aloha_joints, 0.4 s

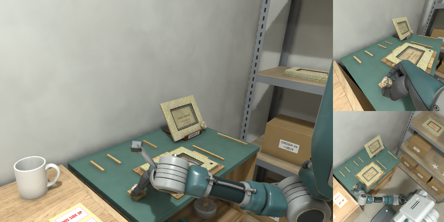R joints 11 0 -44 98 -41 -88 119, 524 23 806, 56 23 -79, 39 -92 1, 19, tips 15 23 124, 15 71 125, 6 44 74, -10 40 66, -22 39 60. Torso joints 711. Base. Camera 55 446 1273, 63 -70 -34, -73 -68 5
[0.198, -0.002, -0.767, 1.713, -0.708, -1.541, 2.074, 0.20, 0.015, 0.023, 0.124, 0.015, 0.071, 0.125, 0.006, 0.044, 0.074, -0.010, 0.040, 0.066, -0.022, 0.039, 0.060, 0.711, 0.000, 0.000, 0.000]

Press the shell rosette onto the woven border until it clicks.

[0.198, -0.001, -0.767, 1.713, -0.708, -1.541, 2.073, 0.00, 0.015, 0.035, 0.122, 0.016, 0.059, 0.123, 0.006, 0.044, 0.069, -0.010, 0.040, 0.061, -0.020, 0.039, 0.056, 0.711, 0.000, 0.000, 0.000]
